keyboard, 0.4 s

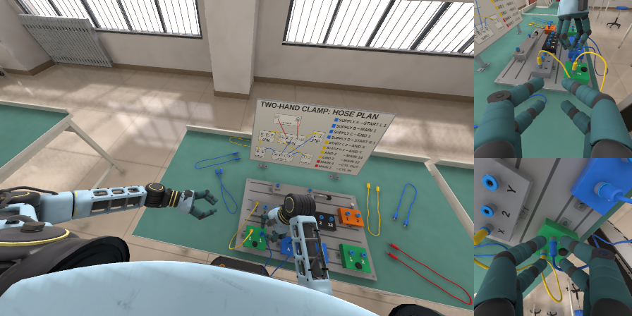R 126 670 143, -26 96 -9, 34 0 -94, 16, tips 19 -16 131, 19 16 131, -19 16 131, -19 -16 131. L -98 628 220, 91 42 -4, -5 0 -100, 22, tips 19 19 132, 19 -20 131, -19 -19 131, -19 19 131. Base. Camera 766, 0 81 59, 100 0 0

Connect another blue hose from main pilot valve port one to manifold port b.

R> d10 r51 w4 z36 thumb 0 -12 0 index 0 12 0 middle 0 13 0 ring 0 -13 0 L> x1
